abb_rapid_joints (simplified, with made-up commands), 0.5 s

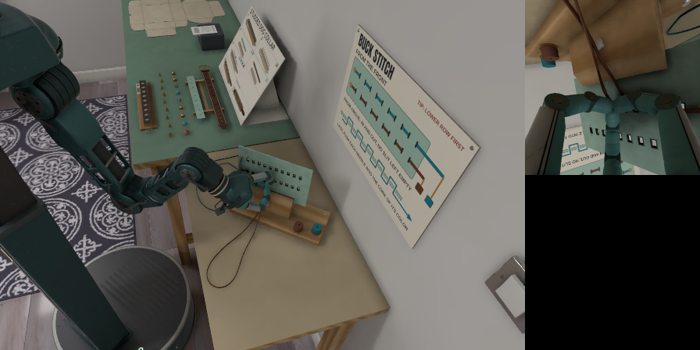R joints 68 15 124 2 -95 -78, 360 -413 130, 84 -32 -43, 53 61 59, 0, tips 0 -9 136, 9 5 137, -5 3 139. Torso joints 581. Base. Camera -194 -753 889, 56 37 -74, 59 -81 4
MoveAbsJ [67.5,15.4,124.0,2.3,-94.5,-78.2], v10, fine, tool0;
g_MoveTo 0.0;
Set_thumb [0.0,-8.8,136.3];
Set_index [8.6,4.9,137.3];
Set_middle [-5.0,2.9,138.6];
Set_torso [581.1];
Set_base [0.0,0.0,0.0];

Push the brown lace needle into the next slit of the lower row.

MoveAbsJ [67.7,15.1,124.3,4.9,-92.6,-77.1], v30, fine, tool0;
Set_thumb [0.0,-6.0,135.1];
Set_index [3.8,2.1,134.0];
Set_middle [1.0,-1.1,134.2];
